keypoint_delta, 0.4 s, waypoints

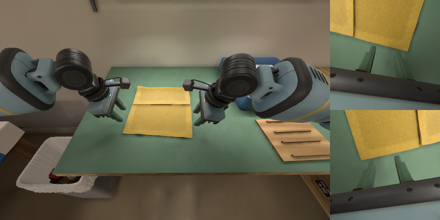R 116 348 280, -19 95 23, 8 -21 97, 40. L -164 347 297, 20 96 19, -7 21 -98, 39. Base. Head 0 48. Camera 413, 0 74 67, 100 0 0

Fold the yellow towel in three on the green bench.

R463507477522499459523518462 L532506472476498462476517465 B502500500
